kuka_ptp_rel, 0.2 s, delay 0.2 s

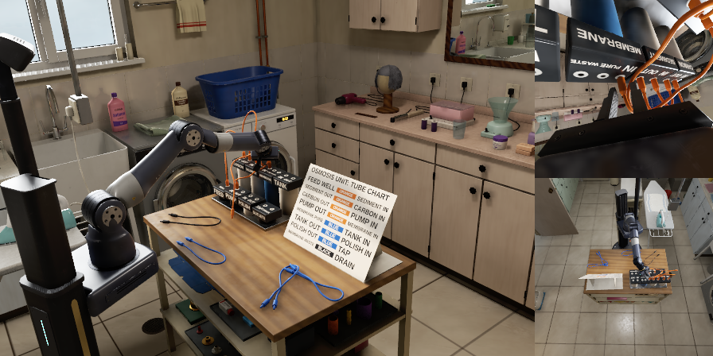R joints 18 67 35 43 46 -63, 828 -139 202, 69 28 -67, -39 92 -1, 24. Torso joints 531. Base. Camera -859 -1200 935, 78 50 -37, 51 -86 -6

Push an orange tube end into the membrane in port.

PTP_REL {A1 -0.03, A2 0.15, A3 0.06, A4 0.12, A5 -0.17, A6 -0.16}
GRIP(0.3)
